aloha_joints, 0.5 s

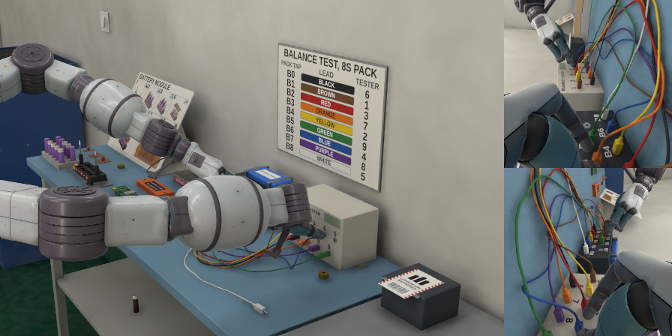R joints -49 115 76 66 157 -46 -137, 935 -543 90, 79 3 -61, 1 100 7, 5, tips 21 40 153, 24 76 155, 8 54 91. L joints 141 13 -118 83 33 -16 22, 940 -198 91, 79 -6 -61, 1 100 -9, 6, tips 21 -39 153, 24 -77 155, 9 -54 87. Torso joints 276. Base. Camera -26 -1702 763, 53 78 -32, 83 -56 0
[2.469, 0.223, -2.067, 1.457, 0.581, -0.282, 0.378, 0.05, 0.021, -0.039, 0.153, 0.024, -0.077, 0.155, 0.009, -0.054, 0.087, -0.852, 2.002, 1.326, 1.152, 2.732, -0.798, -2.389, 0.04, 0.021, 0.040, 0.153, 0.024, 0.076, 0.155, 0.008, 0.054, 0.091, 0.276, 0.000, 0.000, 0.000]

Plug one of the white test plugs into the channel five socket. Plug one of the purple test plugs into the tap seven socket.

[2.510, 0.279, -2.008, 1.642, 0.558, -0.655, 0.520, 0.05, 0.021, -0.040, 0.153, 0.024, -0.077, 0.155, 0.009, -0.054, 0.092, -0.609, 1.770, 1.141, 1.545, 2.350, -0.480, -1.894, 0.05, 0.020, 0.040, 0.153, 0.023, 0.076, 0.155, 0.008, 0.054, 0.093, 0.273, 0.000, 0.000, 0.000]
